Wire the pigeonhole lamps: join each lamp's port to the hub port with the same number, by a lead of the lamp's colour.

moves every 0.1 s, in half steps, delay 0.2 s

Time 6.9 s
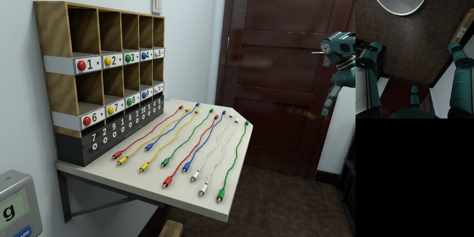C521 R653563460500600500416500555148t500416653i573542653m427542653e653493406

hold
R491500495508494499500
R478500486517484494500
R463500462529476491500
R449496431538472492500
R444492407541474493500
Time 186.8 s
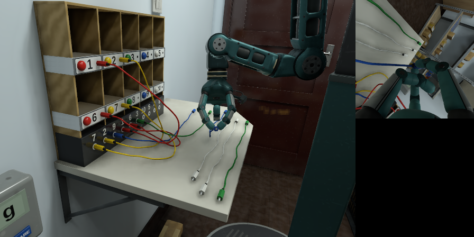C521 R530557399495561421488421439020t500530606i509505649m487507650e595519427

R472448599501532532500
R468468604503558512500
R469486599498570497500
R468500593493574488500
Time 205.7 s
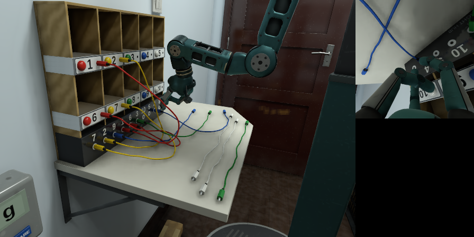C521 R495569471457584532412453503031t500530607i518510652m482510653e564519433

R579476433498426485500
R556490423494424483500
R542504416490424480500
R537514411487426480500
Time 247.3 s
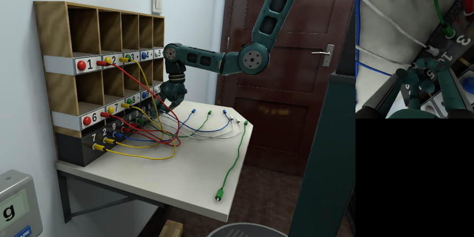C521 R483577466450584518420447528020t500530606i512507650m489506650e559518436

R485498507
hold
hold
hold
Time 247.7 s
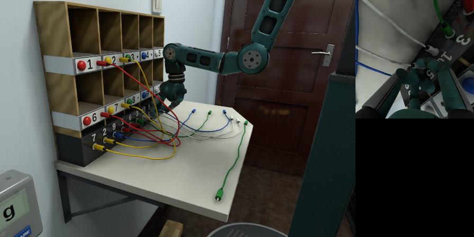C521 R482577466450585518420447528020t500530606i511507650m489506650e558518436

hold
R489498505
R487498506
R485498507
R485498507
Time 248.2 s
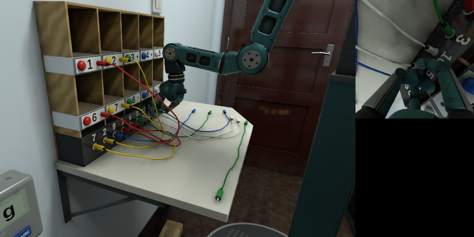C521 R482577466450585518420447528020t500530606i511507650m489506650e558518436

R484500508
hold
hold
R484496508
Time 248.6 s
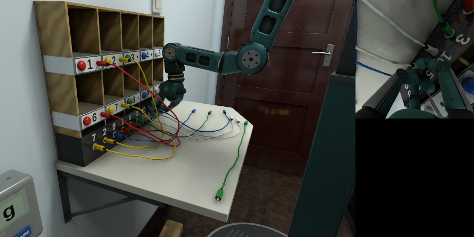C521 R482577466450585518420447528020t500530606i511507650m489506650e558518437

R482496509
R481498507
R478500506
hold
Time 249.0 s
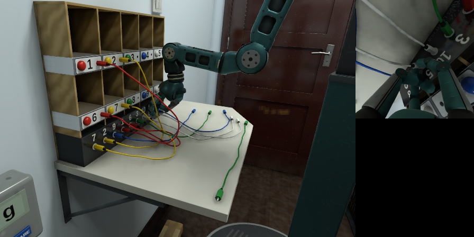C521 R482576466450585518420447528020t500530606i511507650m489506650e557518437

R477502509
R478502511
R483500510
R481498511
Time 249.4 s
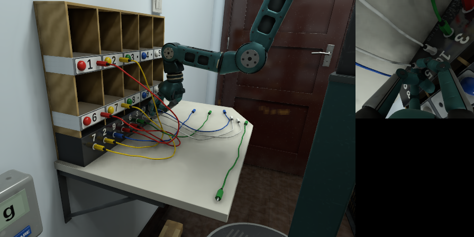C521 R481577466450585518420447529020t500530606i511507650m490506650e556517437

R480496513
R480496510
R484496508
R493498504
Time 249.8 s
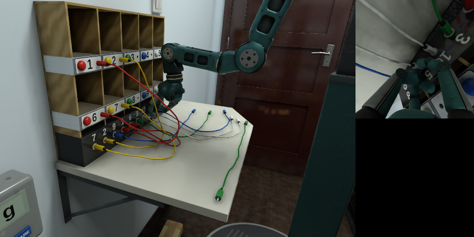C521 R481577466450585517420447528020t500530606i512507650m490506650e556517437

R501500502
R503500501
hold
hold
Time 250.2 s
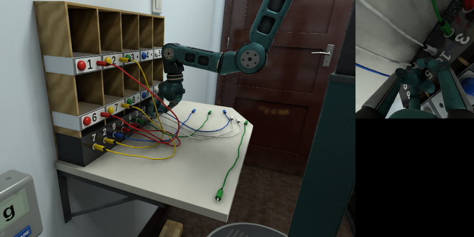C521 R481577466449584518421446528021t500530606i512507650m490506650e557518437

Ri496498497m504498496
Ri510506498m490506498
Ri510506498
Ri510506498m490506498
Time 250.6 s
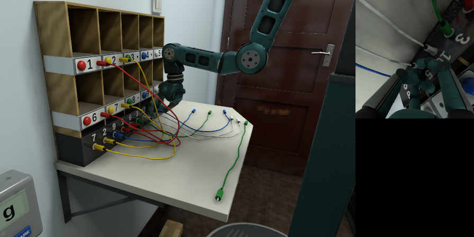C521 R481577466449584518421446528021t500530606i512507650m489506650e558518437

Ri504502502m494503502
Ri498499504m500500504
Ri495497504m503498504
hold
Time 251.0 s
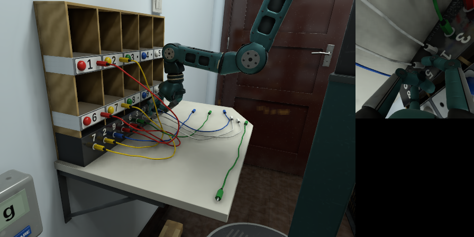C521 R481577467449584518421446528037t500530606i522513648m479512648e558518437

Rm503498501
hold
hold
R516482492
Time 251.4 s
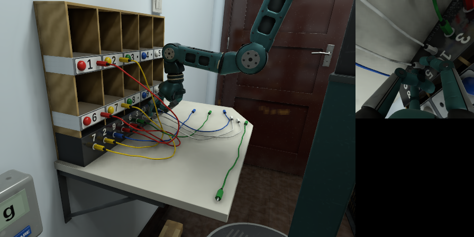C521 R481577467449584518421446528031t500530606i518510652m482510652e558518437

R528466481
R514468454492504502500
R490482434484506505500
R476508449488504503500
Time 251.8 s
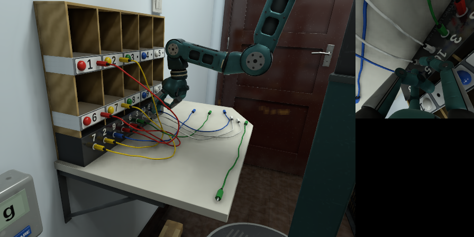C521 R485572463449584518421446529030t500530606i517510652m483510652e561519435

R473528479493500500500
R483524496497500499500
hold
R502500499
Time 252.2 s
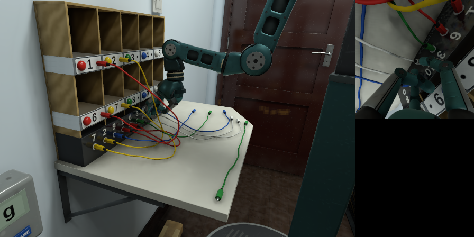C521 R480574455448585513423447535030t500530606i517510652m483510652e560518434

hold
R500502500
R502510496
R506518494
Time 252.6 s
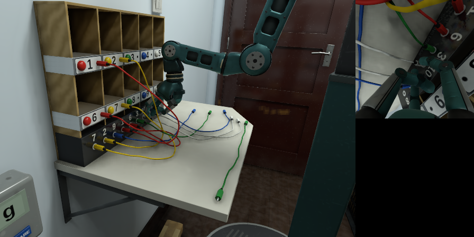C521 R480575454448584513423447535030t500530606i517510652m483510652e559518434

R507514496
hold
hold
hold
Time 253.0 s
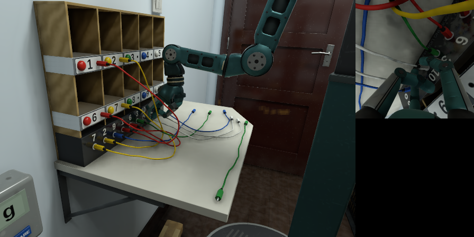C521 R481577454448585513423447535030t500530606i517510652m483510652e561519434

Ri491495500m508495500
Ri479488487m521488487
Ri479488486m522488486
Ri482490487m519489486
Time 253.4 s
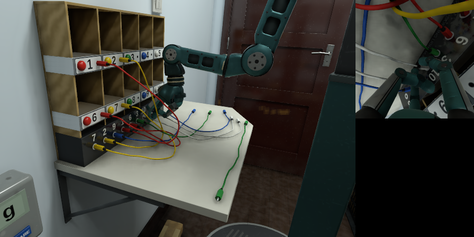C521 R481577454448585513423447535025t500530606i514508652m486508652e561519434

Ri480489484m520488484
hold
hold
hold
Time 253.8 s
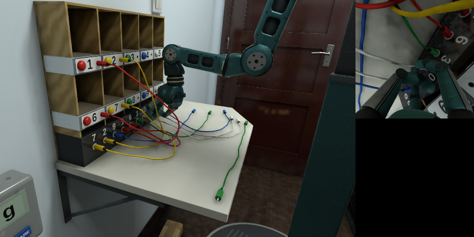C521 R481577454448584513423447535016t500530606i508504648m492505648e560519434

hold
R498500501
R493498504
R490496506
R487494506
R484494505
R480498505
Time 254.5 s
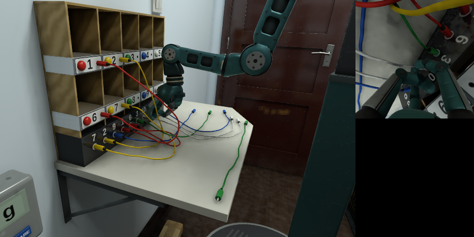C521 R480577454449585513422448535015t500530606i507504648m492505648e559518434

R477500505
R475500508
R472498512
R469496514
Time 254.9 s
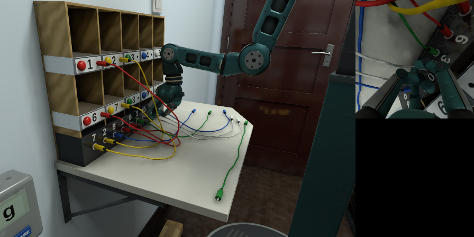C521 R480577454449585513422449536015t500530606i507504647m492505648e558518434

R466494516
R465492519
hold
R464492517
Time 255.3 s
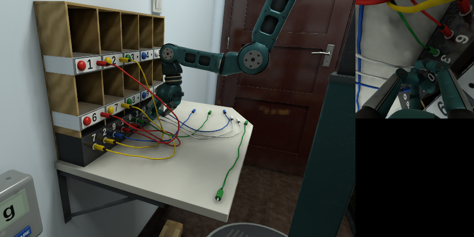C521 R480577454450586512421449535015t500530606i507504647m492505647e557518435

R465492519
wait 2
R463490516
hold
R461492517
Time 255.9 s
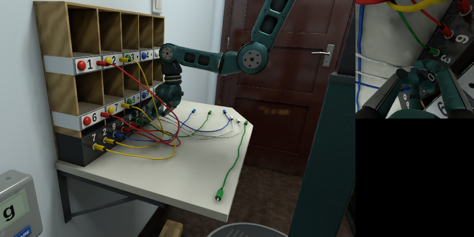C521 R480577454450586511421450535015t500530606i507504647m492504647e556518435

R463496516
R477496509
R492498502
R500500500
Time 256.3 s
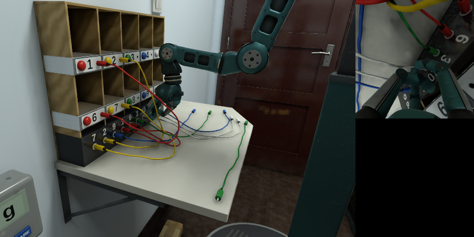C521 R480577454451586512421450536015t500530606i507504647m492504647e556518435

R503502498
R503500498
hold
hold
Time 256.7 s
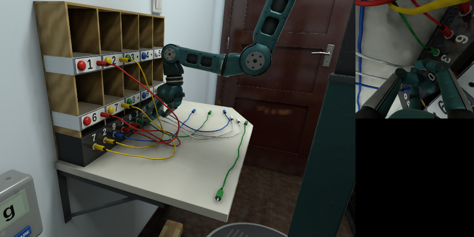C521 R480577454448585513423447535015t500530606i507504647m492505647e560518434

Ri498499497m503498496
Ri510506499m490506499
Ri510506498m490506498
Ri510506498m490506498
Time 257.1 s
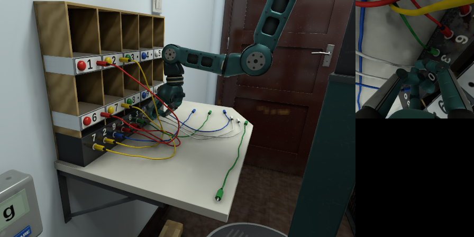C521 R480577454448585513423447535016t500530606i508504647m492505648e560519434

R500500500i508505503m492505503
Ri502501505m498501505
Ri497498504m503498504
Ri497498504m503498504
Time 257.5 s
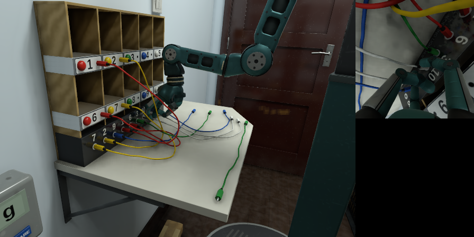C521 R481577454448585513423447535032t500530606i519511646m481511646e560519434

hold
hold
hold
R517482497
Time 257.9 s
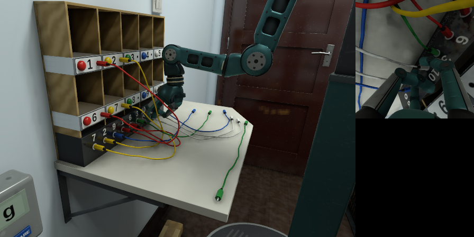C521 R481577454448585513423447535031t500530606i517510652m482510652e560519434

R537464491498496501500
R565460484495474510500m501500500
R587458477491450520500
R593444471495440526500
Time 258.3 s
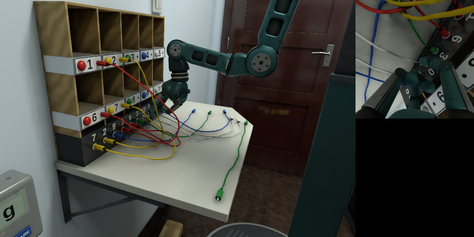C521 R486572452446584510422446533030t500530606i517510652m482510652e564519433

R581426467500438531500
R554410465509438534500
R528400462515440540500
R517402452519438538500
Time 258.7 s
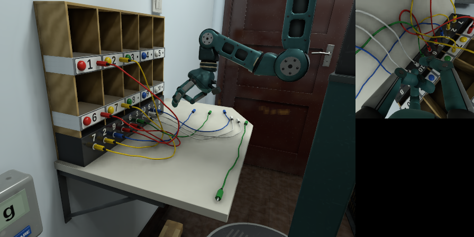C521 R504558445433571481427431500030t500530606i517510652m483510652e584520425

R515414439518436533500
R517438424517432527500
R523460411513430520500
R529484402509428511500
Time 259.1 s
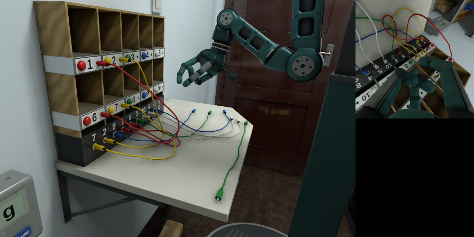C521 R508538433430557456457418462030t500530606i517510652m483510652e591519420

R537506400507428503500
R547534408505434492500
R553556418504444483500
R552576435508462474500
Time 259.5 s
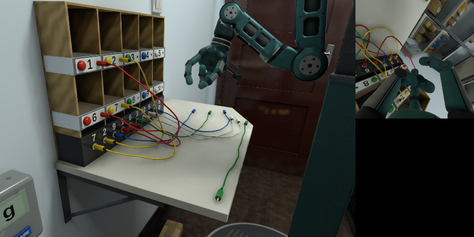C521 R516536411458557429489420441030t500530606i517510652m483510652e594519423

R547592450515476467500
R539598453521490466500
R527596444524500471500
R507580423523508484500
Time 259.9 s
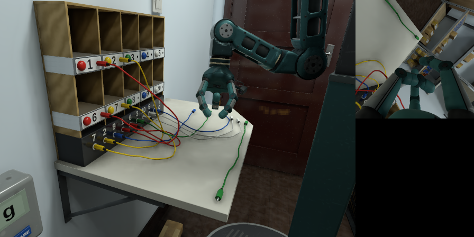C521 R528554397491568428489427432030t500530606i517510652m483510652e595519428

R493560404521514496500
R489542394518518506500
R492532395512522509500
R495522412508522509500
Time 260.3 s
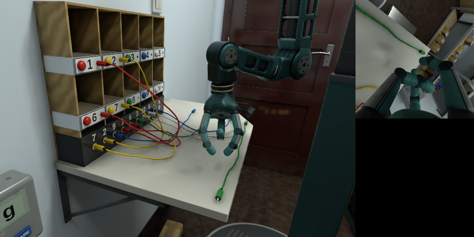C521 R529571379493580441477441423030t500530606i517510652m483510652e587520434

R499514437505518509500
R499506468
hold
R500498500
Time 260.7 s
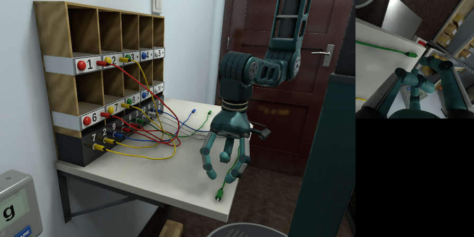C521 R528576363480583448470444422030t500530606i517510652m483510652e578520429

R500498500500500500500
hold
R500502500
R502518503505500497500
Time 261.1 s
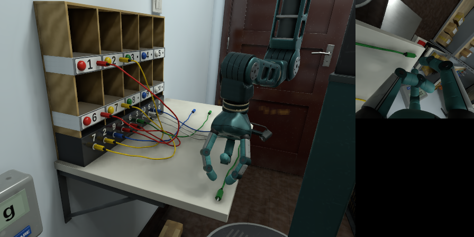C521 R528576363480583448470444423030t500530606i517510652m483510652e578520429

R504532507510498496500
R502538503
R501536502502500499500
R500526500502500499500
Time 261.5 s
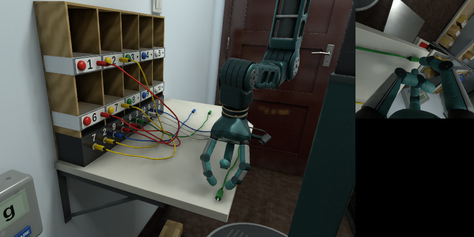C521 R529581363481585451470448420030t500530606i517510652m483510652e577520428

R500516500
hold
hold
R500500500i500500501m500500501
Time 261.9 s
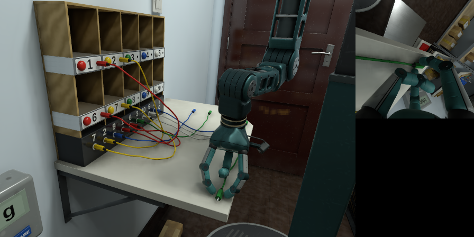C521 R529585363482586452470449420030t500530606i517510652m483510652e576520427

R500498500
R500498500
R500498500
hold
hold
